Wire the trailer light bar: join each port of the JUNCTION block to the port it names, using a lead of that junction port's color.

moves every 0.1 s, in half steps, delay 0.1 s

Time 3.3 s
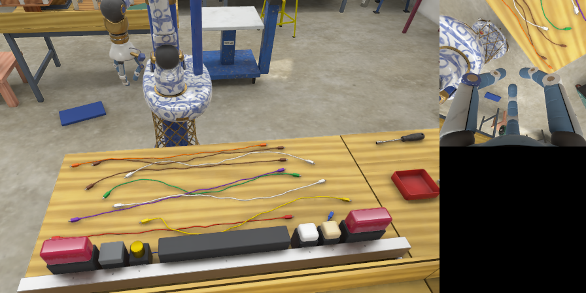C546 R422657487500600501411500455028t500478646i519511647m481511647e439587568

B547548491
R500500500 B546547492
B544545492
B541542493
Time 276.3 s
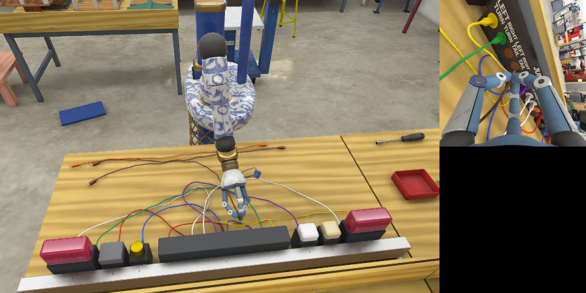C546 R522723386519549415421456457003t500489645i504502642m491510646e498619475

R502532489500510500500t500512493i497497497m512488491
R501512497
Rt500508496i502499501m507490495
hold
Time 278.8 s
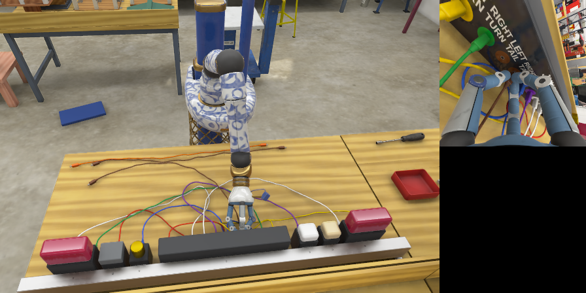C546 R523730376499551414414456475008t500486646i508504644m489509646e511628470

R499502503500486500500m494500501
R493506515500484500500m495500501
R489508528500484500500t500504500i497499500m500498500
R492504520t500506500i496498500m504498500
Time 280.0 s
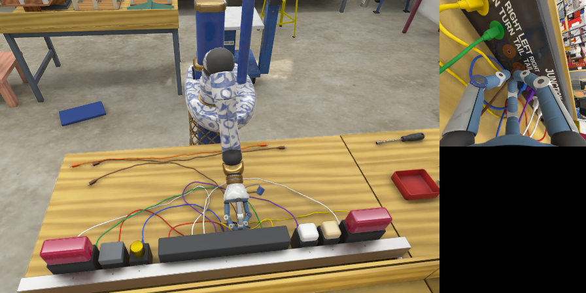C546 R522731379510551414417456464006t500486647i508504647m490505647e503627470

R502498482t500519490i480489485m522489485
R504498482t500518490i481489486m523489484
R502500482t500518490i481489485m524488483
Rt500519489i480488484m525487482
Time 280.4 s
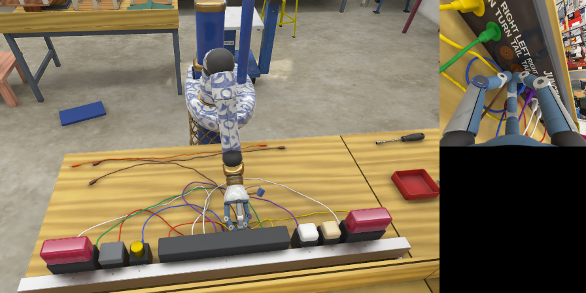C546 R522730378510551414417456465002t500490646i505503645m490504647e503627470

Ri479488484m526487481
R504502488t500520488i478487483m527487480
Rt500521487i477487481m528486478
hold
Rt500522486i476486479m530485476
R502502489
R502500493t500514491i484490487m522490484e506500500
R502500499t500499498i501500497m505499495
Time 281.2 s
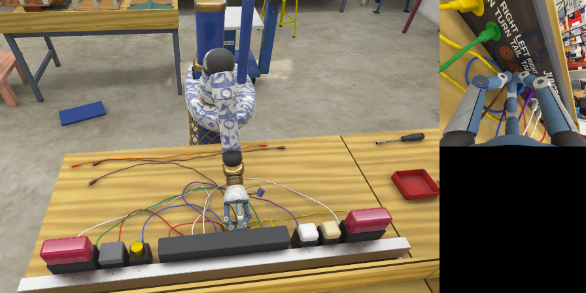C546 R522730378510551414417456465001t500491645i505503645m489504647e503627470

R501500502t500488501i513507501m493506499
R500496506t500487502i515508502m491507500
R499478520t500488502i514508503m490507501
R495464534t500495501i506504502m491506502
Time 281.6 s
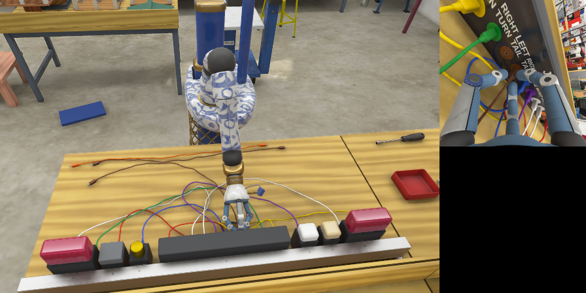C546 R522730379510551414417456464021t500480646i516509646m485509646e504626470

R492456554t500499500i502501501
R491456574t500501500m499500500
R490464584m502499500
R489472587
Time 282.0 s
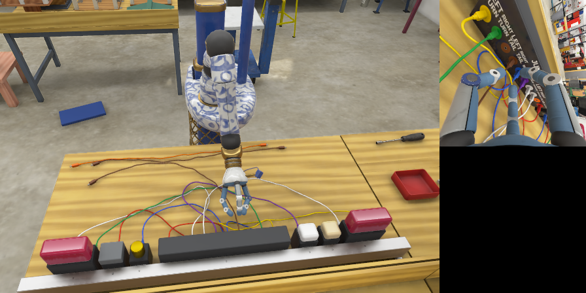C546 R520720392510550414417456464031t500477647i520512647m478513647e503616478

R491480582m502499500
R492484571
R495492540
R498498513
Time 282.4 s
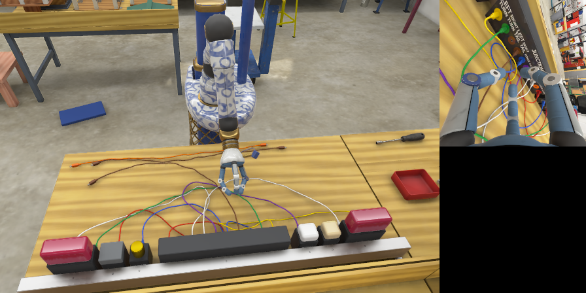C546 R518715408510550414417456464029t500478647i520511647m481512647e501607487

hold
hold
B503496500
B510487500
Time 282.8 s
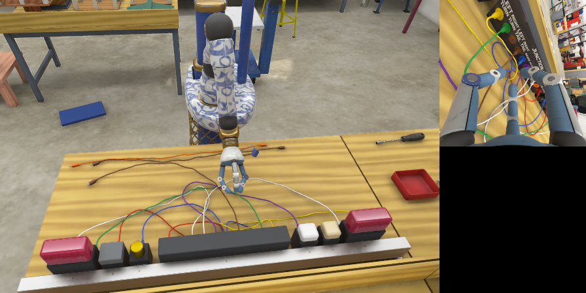C546 R518715409510550414417456464029t500478647i520511647m481511647e501606487

B518476500
B522471500
B519474500
B510486500
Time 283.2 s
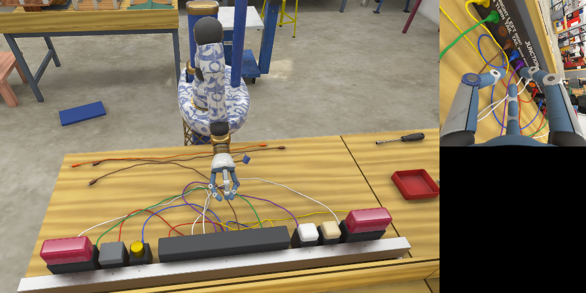C546 R509716400510551414417456464029t500478647i520511647m481511647e494606480

hold
R503498503500500500500
hold
hold
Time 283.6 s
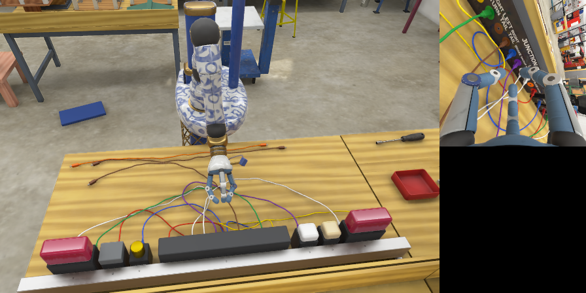C546 R507715398510551414417456464029t500478647i520511647m481511647e490606477

hold
hold
hold
R469502513
R436504528
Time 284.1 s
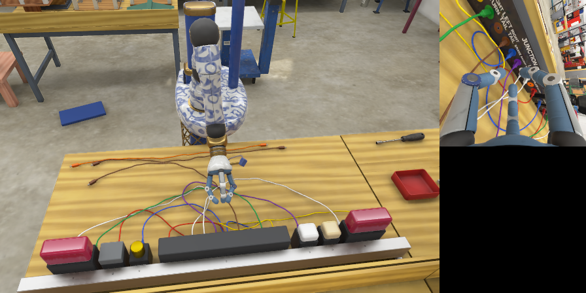C546 R507716399510551414417456464029t500478647i520511647m481511647e489606477

R415504535
R407506538
R405508539
R404506539501500502500
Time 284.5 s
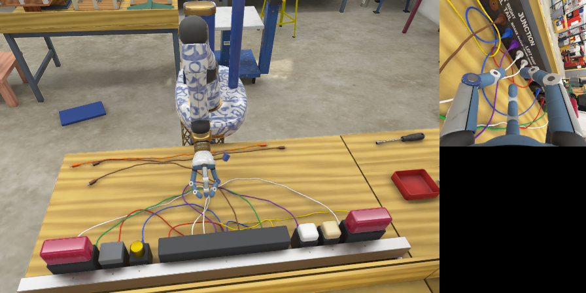C546 R490716405510551414417457464029t500478647i520511647m481511647e480605479

R404506541
R404506541
R404508541
R404508541
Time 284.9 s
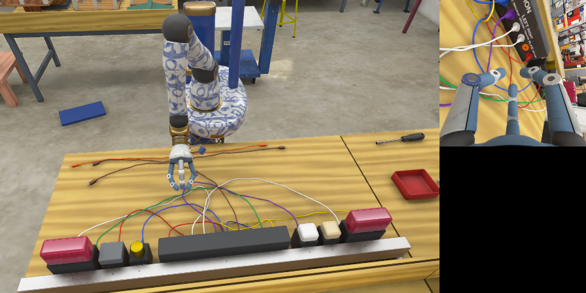C546 R470718414510551414417456464029t500478647i520511647m481511647e467605482

R405506539
R405506539
R404506541
R404506541
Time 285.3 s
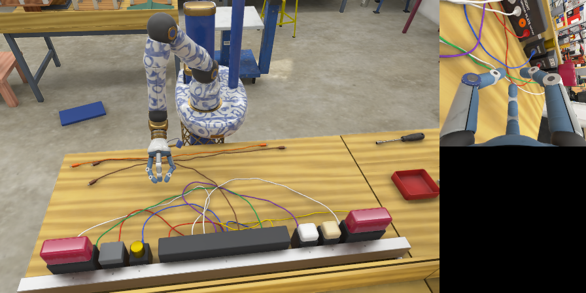C546 R449719423511550414417457464029t500478647i520511647m481511647e455607487

R406506540501502502500e461514516
R410506539501504502500
R426504531502516499500
R441502526502532499500
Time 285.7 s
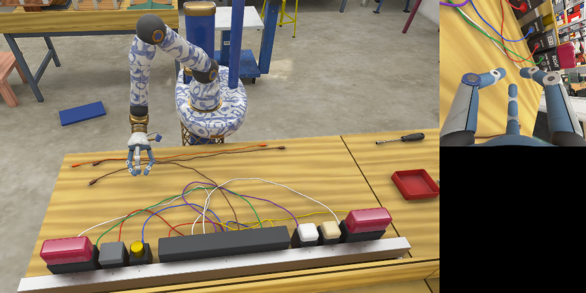C546 R429721432510551414417456465029t500478647i520511647m481511647e445610491

R452502521502538499500
R452502521504538499500
R451502522504536499500
R452502521504536499500
